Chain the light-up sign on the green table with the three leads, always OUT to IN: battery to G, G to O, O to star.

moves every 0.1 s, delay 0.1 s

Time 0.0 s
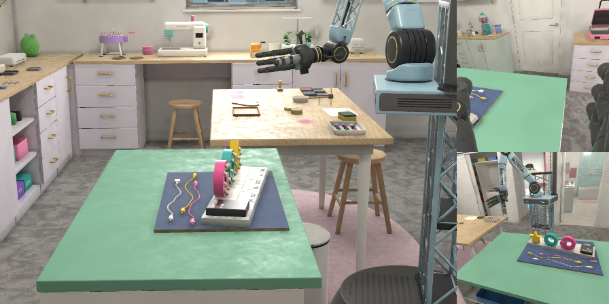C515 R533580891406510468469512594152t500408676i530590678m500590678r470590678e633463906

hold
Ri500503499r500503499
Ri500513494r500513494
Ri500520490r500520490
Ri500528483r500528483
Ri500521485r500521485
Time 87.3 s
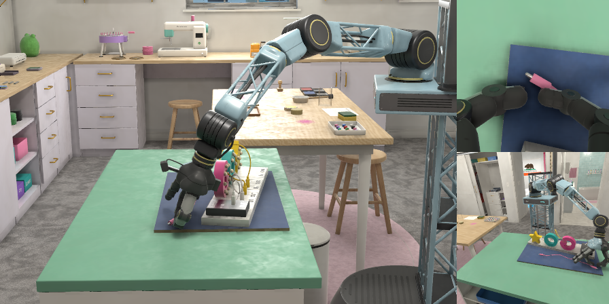C515 R461662677460591503493493600012t500481658i530625657m500516660r470625657e554546755

hold
hold
R500494500500498499500t500498500m500503500
R501488501500494498500m500504500
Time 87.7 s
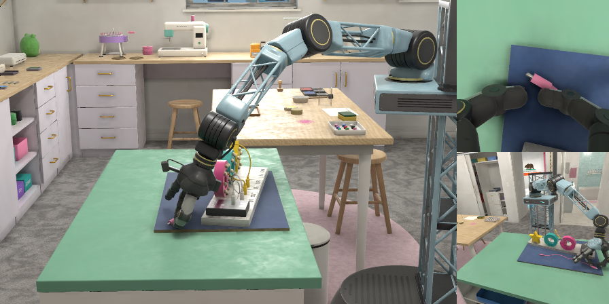C515 R461662677459591503492493599012t500481658i530625657m500516660r470625657e554545755

R500484503499486496500m500503500
R500485505498478495500m500501500
R497490506496472495500
R497494506495469495500
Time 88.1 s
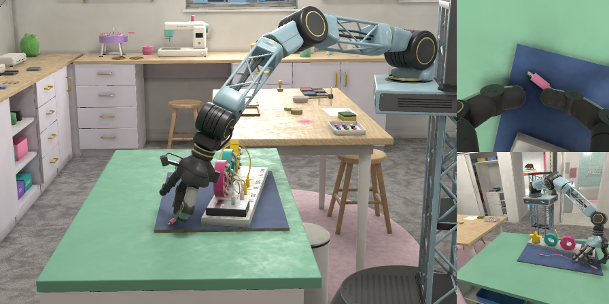C515 R461656678464593494470495595017t500479658i530625657m500519660r470625657e548538765

R496497507494467496500
R496498507493468498500
R495499507493469499500e477513548
R496499506492469501500
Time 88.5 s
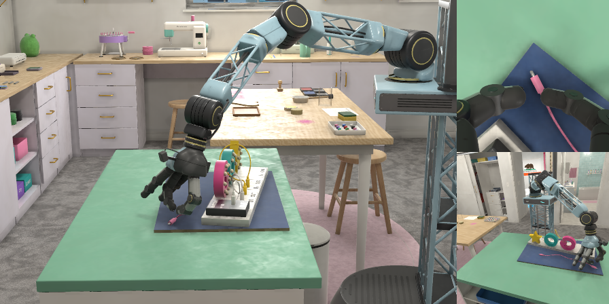C515 R460655679473593476436502577017t500479658i530625657m500519660r470625657e540539779

R495499506491470503500
R496499507490471504500
R496499507489472505500
R496500506489472506500
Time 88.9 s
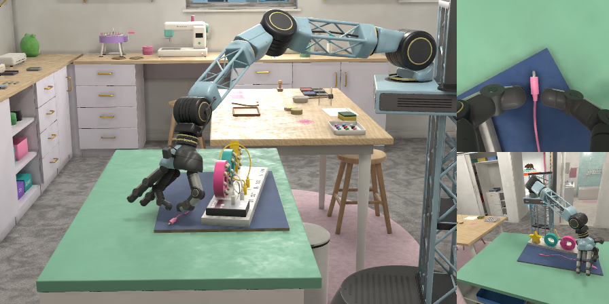C515 R458655681484589457411505545017t500479658i530625657m500519660r470625657e532547797

R495500507488473507500
R495499506488476508500
R496500506489480508500e496533526
R498500503493487505500e499522514
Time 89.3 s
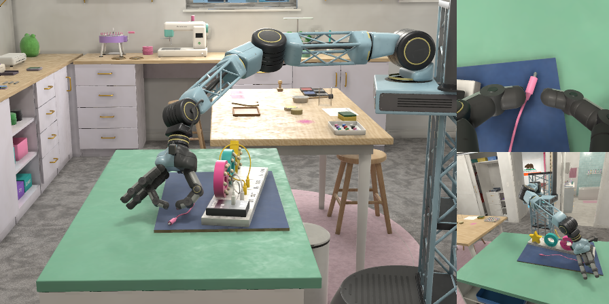C515 R457654683494581441400499509017t500479658i530625657m500519660r470625657e527563812

hold
hold
hold
hold
